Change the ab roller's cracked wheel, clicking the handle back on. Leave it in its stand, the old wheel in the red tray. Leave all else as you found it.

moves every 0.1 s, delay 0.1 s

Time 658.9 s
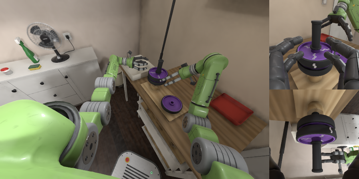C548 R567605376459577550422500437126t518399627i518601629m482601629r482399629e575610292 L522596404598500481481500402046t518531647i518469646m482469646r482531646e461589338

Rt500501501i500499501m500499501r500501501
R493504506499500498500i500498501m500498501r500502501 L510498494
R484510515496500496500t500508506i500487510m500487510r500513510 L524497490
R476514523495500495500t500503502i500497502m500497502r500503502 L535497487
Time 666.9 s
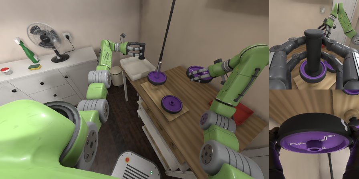C548 R614597367491584554401500484126t519425645i518575645m482584641r482417641e592600288 L512568404598500481481500402025t518520646i518479646m482479645r482520645e455579339

R545525479500511499500
R545526479500512499500
R545526479500512500500t499535506i501447505m501437508r501562508
R546526479500511500500i501448505m501437508r501562508
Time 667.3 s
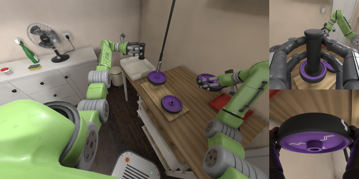C548 R633608359500584554400500500126t519425645i518575645m482584641r482417641e598607280 L512568404598500481481500402025t518520646i518479645m482479645r482520645e455579339

R545525479500511500500i501448505m501436508r501562508
R545526479500512499500
R545526479501512499500
R545526479501512499500
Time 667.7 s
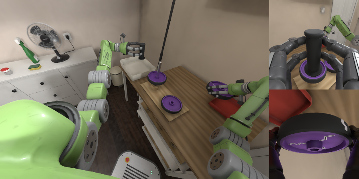C548 R653619351509584553401500516126t519425645i518575645m482584641r482417641e603610273 L512568404598500481481500402025t518520646i518479645m482479645r482520645e455579339

R545525480500512499500
R544525480500511499500i501448505m501436508r501562508
R541523482501511499500i501448505m501436508r501563508
R533518485501509500500i501448505m501436508r501563508
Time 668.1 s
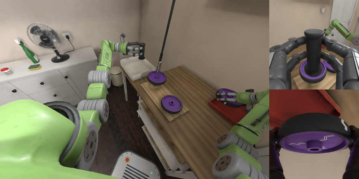C548 R672631343517584551405500532126t519425645i518575645m482584641r482417641e607611268 L512568404598500481481500402025t518520646i518479645m482479645r482520645e455579339

R523512489500507499500i501448505m501436508r501563508
R512505493i501448505m501436508r501563508
Ri501448505m501436508r501563508
Ri501448505m501436508r501563508
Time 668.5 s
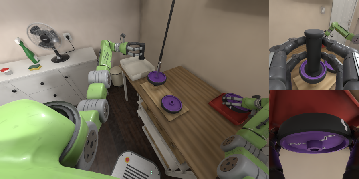C548 R683637339522584549409500541126t519425645i518575645m482584641r482417641e610610265 L512568404598500481481500402025t518520646i518479645m482479645r482520645e455579339

Ri501448505m501436508r501563508
Ri501448505m501436508r501563508
Ri501448505m501436508r501563508
R498498500i501448505m501436508r501563508
R497498501i501449505m501436508r501563508
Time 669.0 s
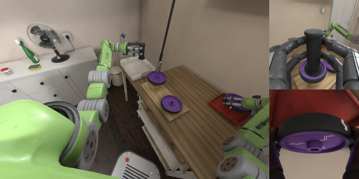C548 R684637339523584549409501541126t519425645i518575645m482584641r482417641e610610265 L512568404598500481481500402025t518520646i518479645m482479645r482520645e455579339

Ri501449505m501436508r501563508
Ri501449505m501436508r501563508
R499498499501500500500i501449505m501436508r501563508
Ri501449505m501436508r501563508
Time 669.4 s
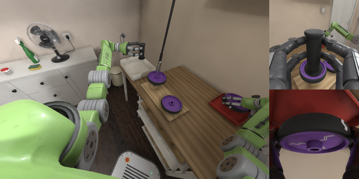C548 R683637339523584549409501541126t519425645i518575645m482584641r482417641e610610265 L512568404598500481481500402025t518520646i518479645m482479645r482520645e455579339

R499503500i501449505m501436508r501563508
R498513502500500499500i501449505m501436508r501563508
R497523504i501449505m501436508r501563508
R498527502i501449505m501436508r501563508
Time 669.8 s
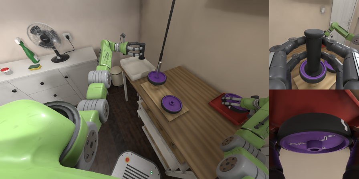C548 R683640340523584549409501541126t519425645i518575645m482584641r482417641e609611265 L512568404598500481481500402025t518520646i518479645m482479645r482520645e455579339

R499525500i501449505m501436508r501563508
R499520498i502449505m501436508r501563508 Lm500543474r500460477
R499511499i502449505m501435508r501563508
R499504499i502449505m501435508r501563508
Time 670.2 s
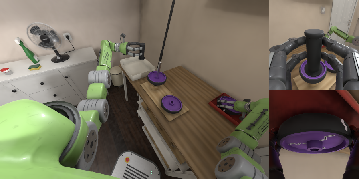C548 R683650341523584549409501541126t519425645i518575645m482584641r482417641e607614265 L512568404598500481481500402025t518520646i518479645m482479645r482520645e455579339

Ri502449505m501435508r501563508
Ri502449505m501435508r501563508
Ri502449505m501435508r501563508
R499500499t499521505i501469506m501461510r501538510
Rt500503501i500495502m500494503r500506503
Rt500499500i500501500m500501500r500499500
Rt500499500i500501500m500501499r500499499
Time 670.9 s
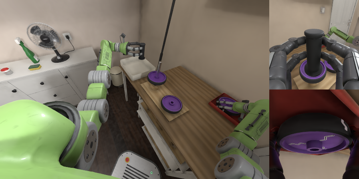C548 R683652341523584550409501541126t519424645i518576644m482585640r482415640e607614264 L512568404598500481481500402025t518520646i518479645m482479645r482520645e455579339

Rt500499500i500502500m500501499r500499499
Rt500498499m500502498r500499498
Rt500491494i500508495m500507495r500493495
Rt500486490i500513490m500514490r500485490
Rm500512493r500487492
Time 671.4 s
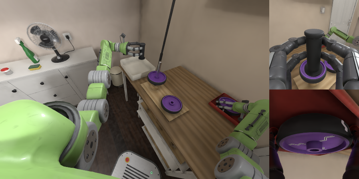C548 R683652341523584549409501541126t519417641i518582642m482590637r482411637e607614264 L512568404598500481481500402025t518520646i518479645m482479645r482520645e455579339

Rt500494495i500508494m500506496r500494496
Rt500499499m500499501r500501501
Rm500495503r500503502
Rm500495503r500504503
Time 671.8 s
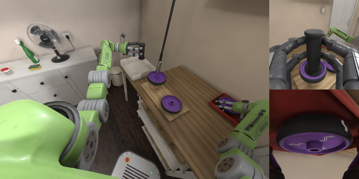C548 R683652341523584549409501541126t519408635i518591635m482598632r482402632e607614264 L512568404598500481481500402025t518520646i518479645m482479645r482520645e455579339

Rm500495503r500505503
Rm500496502r500505502
hold
R499494498
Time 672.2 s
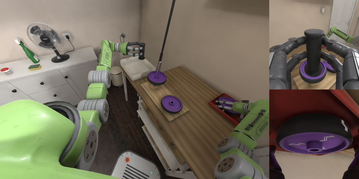C548 R683652341523584549409501541126t519409635i518591635m482592635r482408635e607614264 L512568404598500481481500402025t518520646i518479645m482479645r482520645e455579339

R499482497
R498470496
R496462494
R492459491
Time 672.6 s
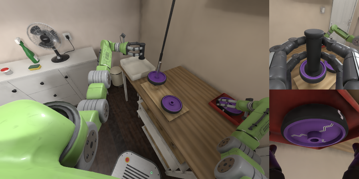C548 R682644340524584550409501541126t519409635i518592635m482591635r482409635e608613265 L512568404598500481481500402025t518520646i518479645m482479645r482520645e455579339

R483458490
R471465491
R457480495
R448494499500498501500
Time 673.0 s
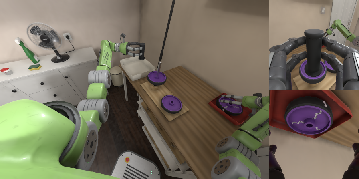C548 R674628336524583550409502542126t519409635i518592635m482591635r482409635e607614265 L512568404598500481481500402025t518520646i518479645m482479645r482520645e455579339

R444500501
R444501501499498501500
R445501501
R445501501
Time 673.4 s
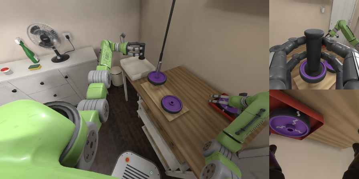C548 R652628336524583550408502540126t519409635i518592635m482591635r482409635e595624264 L512568404598500481481500402025t518520646i518479645m482479645r482520645e455579339

R445501501500498501500
R445501501
R445501501
R444501501499499502500
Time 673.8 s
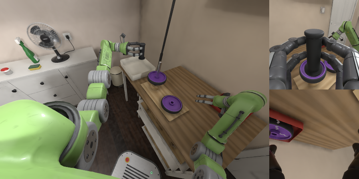C548 R629628337523583551408502539126t519409635i518592635m482591635r482409635e584631262 L512568404598500481481500402025t518520646i518479645m482479645r482520645e456579339

R444501501499498502500
R445501501
R445502500
R444501500500498501500
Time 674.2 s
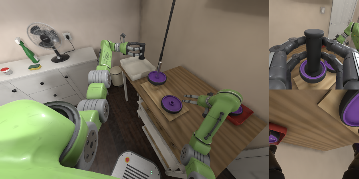C548 R607628337522584550407501538126t519409635i518592635m482591635r482409635e572634261 L512568404598500481481500402025t518520646i518479645m482479645r482520645e456579339

R445501500
R446501501
R448501501
R454501500500499501500
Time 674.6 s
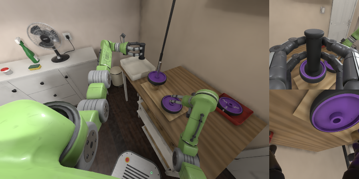C548 R584629338521584551407501537126t519409635i518592635m482591635r482409635e562636258 L512568404598500481481500402025t518520646i518479645m482479645r482520645e456579339

R464501499
R476501499
R489499499500499501500
R497500499
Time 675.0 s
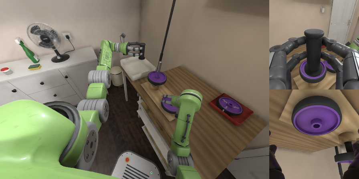C548 R571629338520584551407501536126t519409635i518592635m482591635r482409635e555636257 L513568404598500481481500402025t518520646i518479645m482479645r482520645e456579339

R500500499
hold
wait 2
R502500498
hold
